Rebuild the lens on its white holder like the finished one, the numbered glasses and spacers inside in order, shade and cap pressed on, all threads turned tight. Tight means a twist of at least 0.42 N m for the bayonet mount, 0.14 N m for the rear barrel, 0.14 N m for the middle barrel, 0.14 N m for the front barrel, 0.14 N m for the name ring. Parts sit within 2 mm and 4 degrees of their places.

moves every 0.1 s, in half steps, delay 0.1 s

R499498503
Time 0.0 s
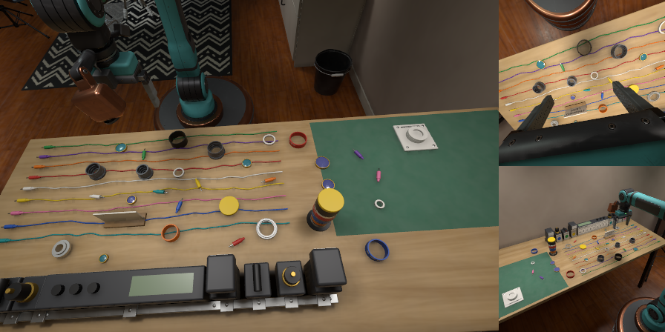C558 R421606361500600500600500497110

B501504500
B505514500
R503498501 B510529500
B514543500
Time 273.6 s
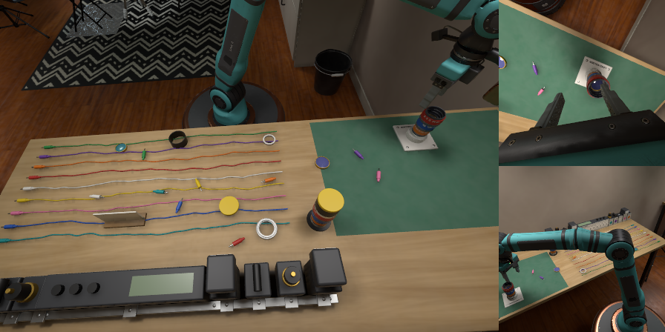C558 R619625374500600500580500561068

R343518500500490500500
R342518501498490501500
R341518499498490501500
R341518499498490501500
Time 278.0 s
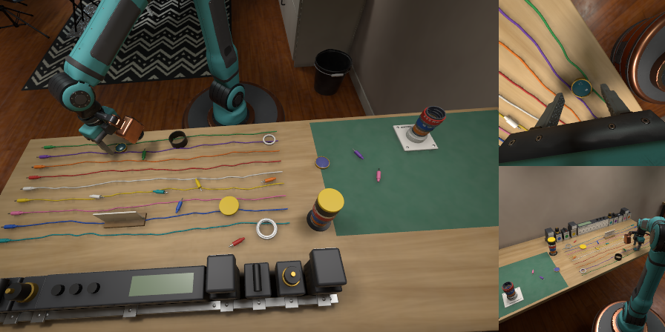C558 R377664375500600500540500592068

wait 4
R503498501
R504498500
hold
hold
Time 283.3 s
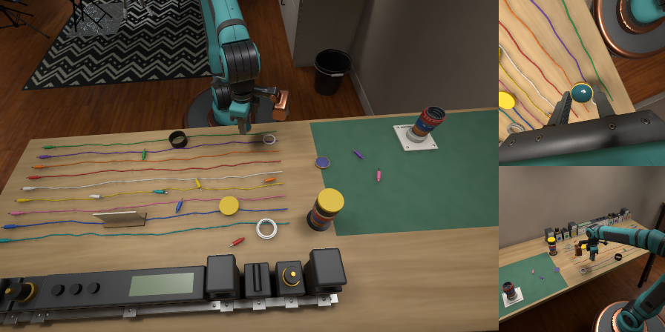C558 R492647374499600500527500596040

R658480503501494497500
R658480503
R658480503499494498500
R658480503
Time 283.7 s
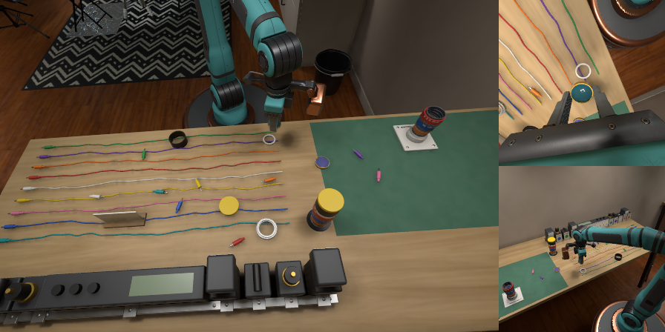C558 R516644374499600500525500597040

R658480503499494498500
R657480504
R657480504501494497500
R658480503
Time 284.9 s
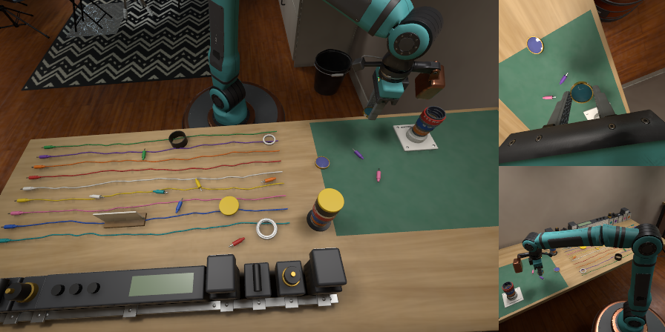C558 R590635374499600500517500599040

R654478503499494498500
R652480504
R646482505500494500500
R636486504
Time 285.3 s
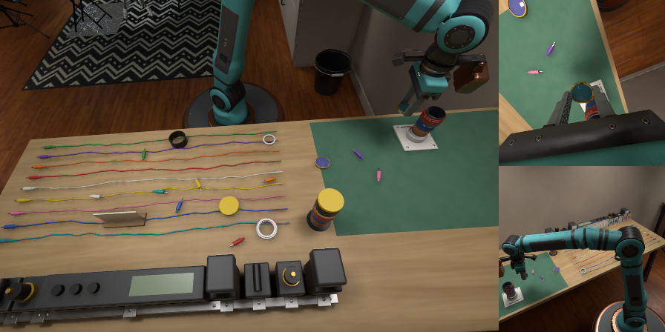C558 R610632374500600500514500599040

R614498505
R588512503
R556520504499498498500
R530522502
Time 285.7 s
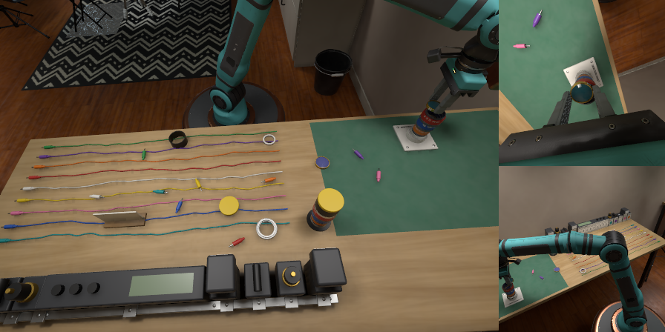C558 R631632374499600500513500599040

R513516502
hold
hold
hold
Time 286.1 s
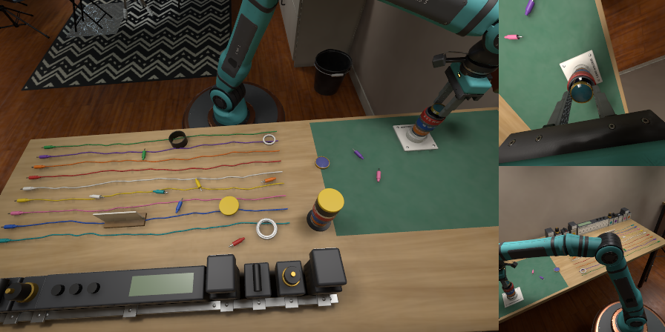C558 R634635374500600500512500599040

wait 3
R496496502
hold
R495496503
hold
hold
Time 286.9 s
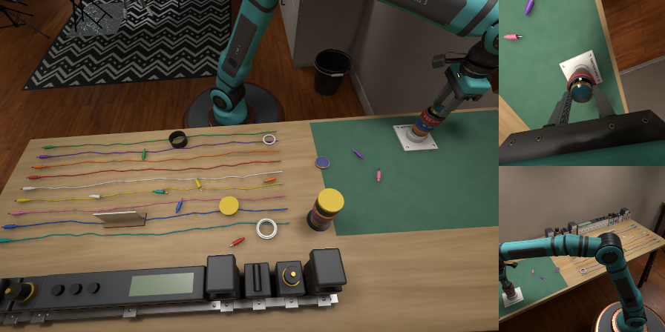C558 R633635374500600500512500599040

hold
hold
R498502501
R498508501
R498512501
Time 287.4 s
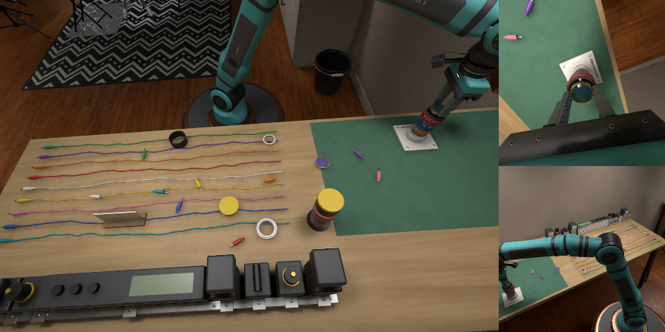C558 R633636374500600500512500599040

R499512503
hold
hold
hold
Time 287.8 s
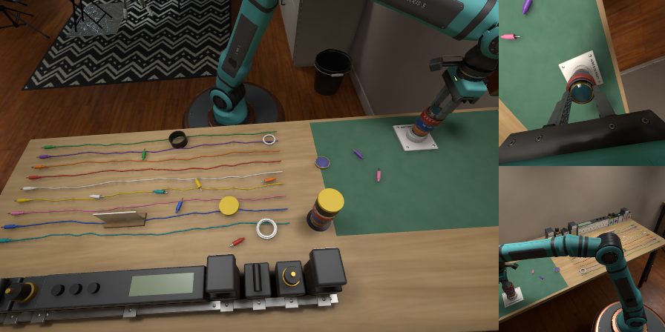C558 R633638374500600500512500599040

hold
R498496501500500500510
R498496501500500500509
hold
hold
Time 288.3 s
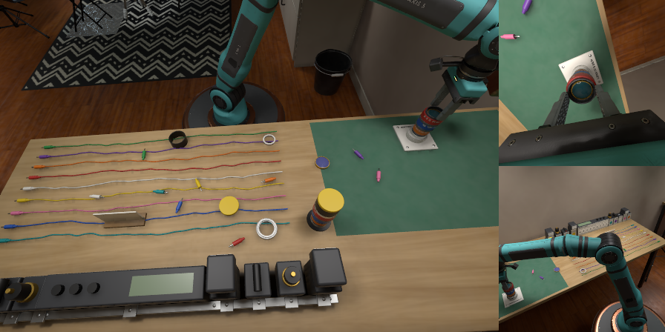C558 R633638374500600500512500599049

hold
hold
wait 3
R494486501500500500509
R488474502
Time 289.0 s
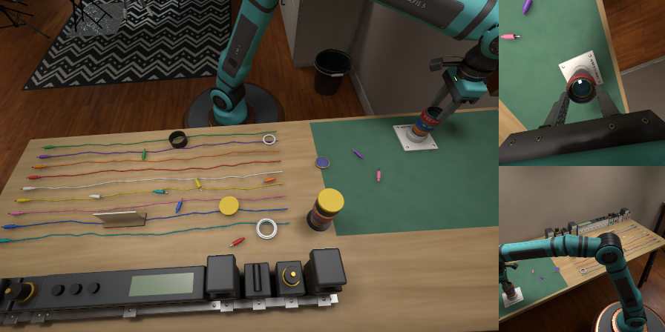C558 R633638374500600500512500599051

R470468503
R445472503500498500500
R412488502500496500500
R384504503500494500500
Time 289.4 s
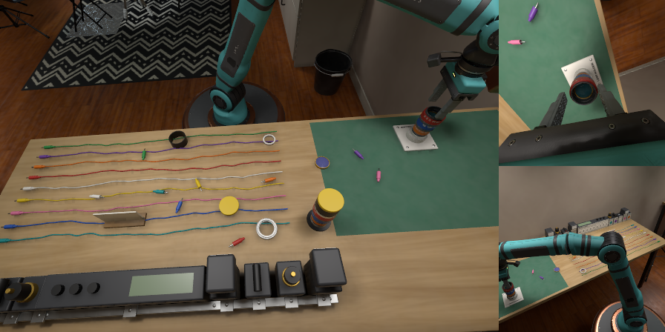C558 R629634374500600500512500599058

R363518503500492500500
R354524503500492500500
R350528504500492500500
R348528505500492500500
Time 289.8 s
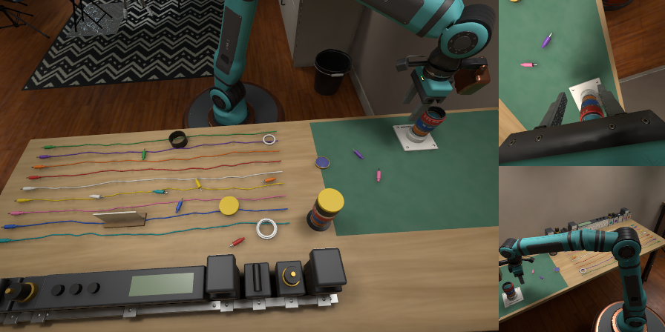C558 R609637375500600500508500600058

R348530505500492500500
R348528505500492500500
R347530503500492500500
R347530503500492500500
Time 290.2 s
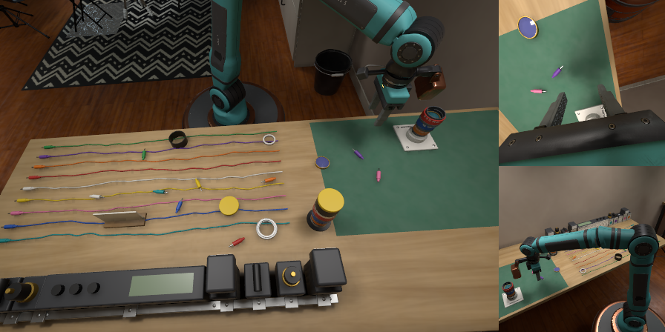C558 R586642375500600500503500600058

R346530506500492500500
R346530506498492501500
R346530506498492501500
R347530503498492501500
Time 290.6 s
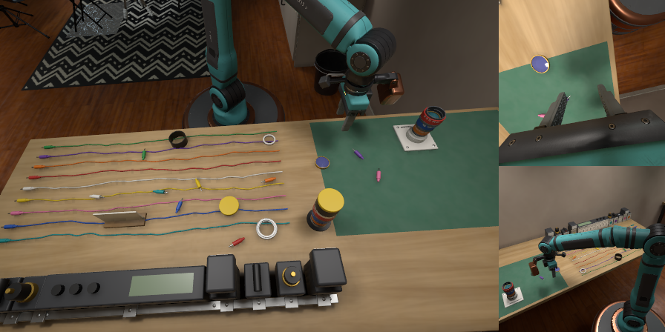C558 R563647376501600500499500600058

R347528503500492500500
R347528503501492502500
R348528505501492502500
R350530504499492503500
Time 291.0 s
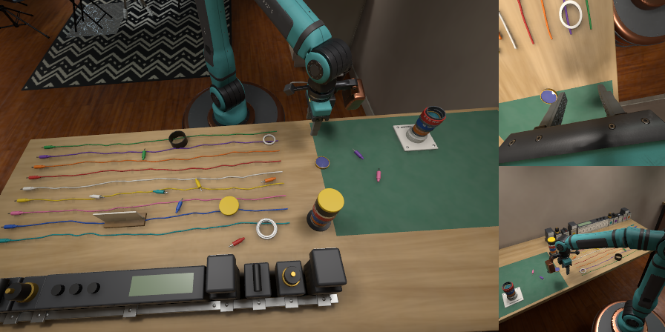C558 R540652376501600500495500600058

R354530503498492501500
R363532503
R384536503498494501500
R411542503
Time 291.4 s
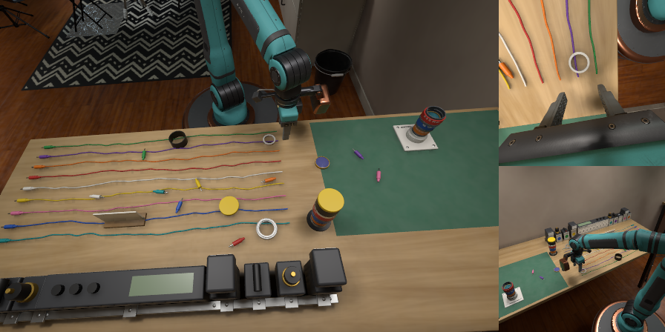C558 R519657377501600500491500600058

R442540502
R469534501
hold
R494510501
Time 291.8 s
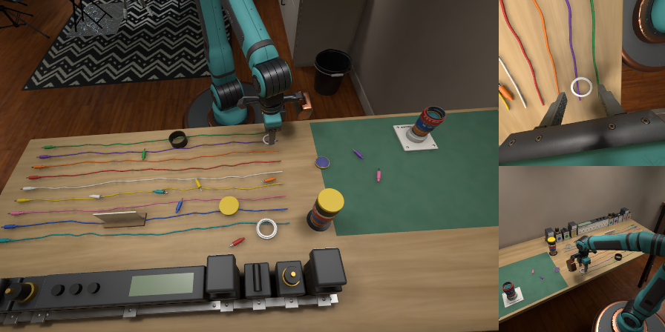C558 R509663377500600500489500599058

hold
R498500501
hold
hold
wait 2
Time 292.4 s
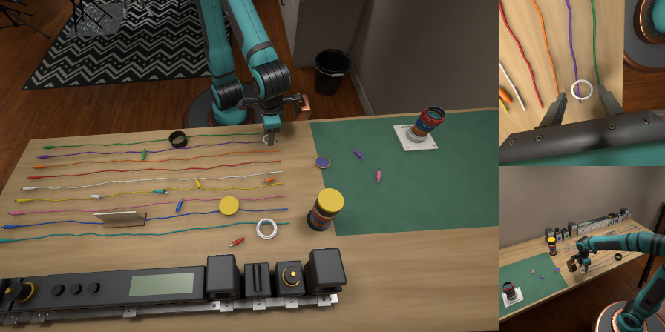C558 R509664377500600500489500599058

R501498502
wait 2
R501504502
R501510502
R501518502
R501522502
R499520503
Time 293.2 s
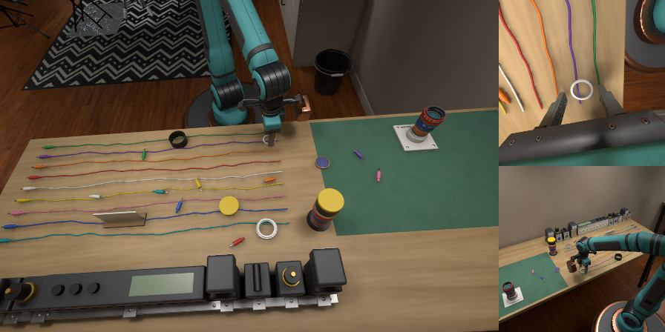C558 R509665377500600500489500599058

R498514501
hold
R500502500
hold
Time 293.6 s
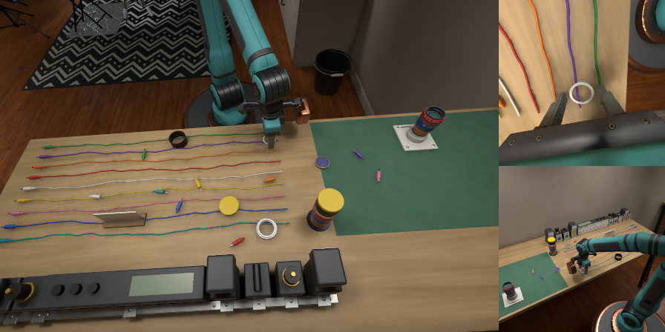C558 R509668377500600500489500599058

hold
hold
R499498503500500500481
hold
hold
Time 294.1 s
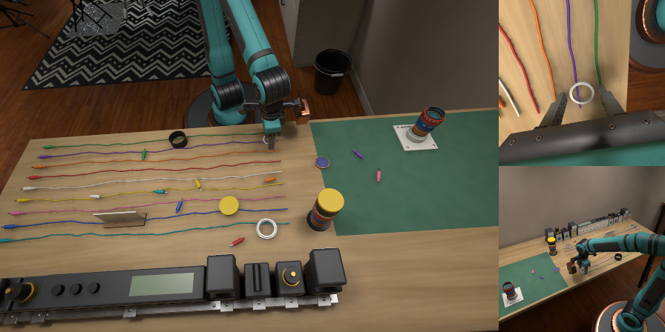C558 R509668377500600500489500599055

hold
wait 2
R503484501
R507468501500498500500
R526450502500494500500
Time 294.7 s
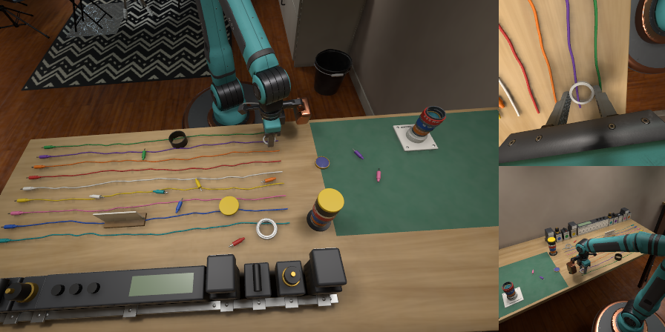C558 R510668377500600500489500599043

R548442501500490500500
R584442500500484500500
R614448500500478500500
R636454499502474499500
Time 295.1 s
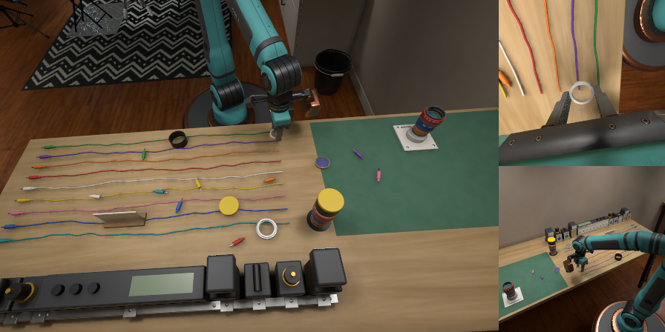C558 R517659377500600500484500599043

R646458501502472499500
R652460500502470499500
R653460502499470498500
R653460502499470498500
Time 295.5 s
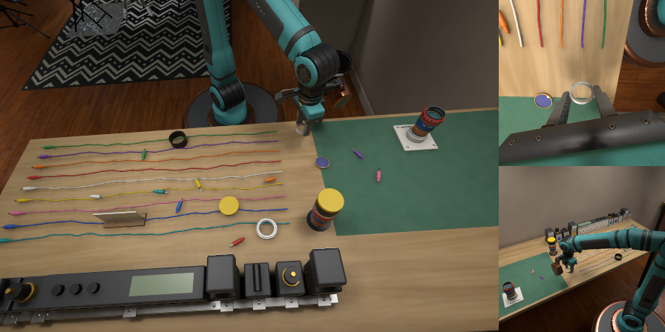C558 R539653376499600500470500595043

R653460502499470498500
R653460502501470497500
R655460501502470499500
R655460501501472497500
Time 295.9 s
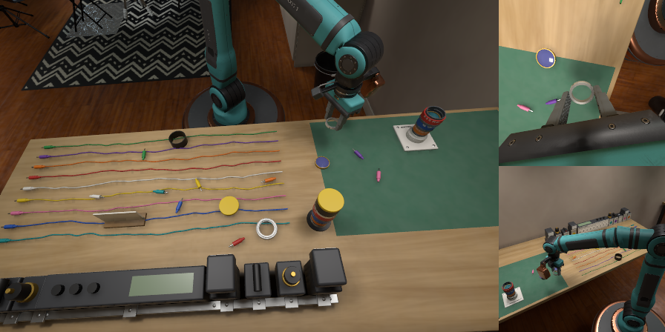C558 R562647376499600500455500589043

R653460502500472500500
R652460500499472498500
R650460501499470498500
R650460501501470497500
